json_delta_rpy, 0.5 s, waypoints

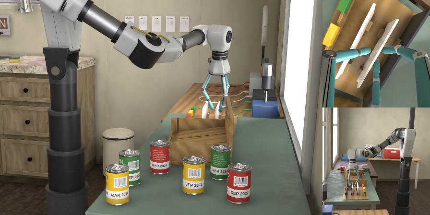R 563 211 71, 0 18 -98, 100 -4 -1, 28, tips 0 -20 200, 18 10 200, -17 10 199. Base. Camera 615 -1497 441, -16 96 -21, 99 16 1

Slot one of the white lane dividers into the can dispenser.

{"arm": {"position": {"x": 0.1, "y": 0.0, "z": -0.3}, "rotation": {"roll": -0.1, "pitch": -0.3, "yaw": 0.4}, "grip": 0.08, "thumb": {"thumb_x": 0.0, "thumb_y": 8.7, "thumb_z": 0.0}, "index": {"index_x": -7.0, "index_y": -3.7, "index_z": 0.0}, "middle": {"middle_x": 6.4, "middle_y": -3.3, "middle_z": 0.0}}, "base": {"forward": -0.7, "left": 0.1, "turn_left": 0.0}}
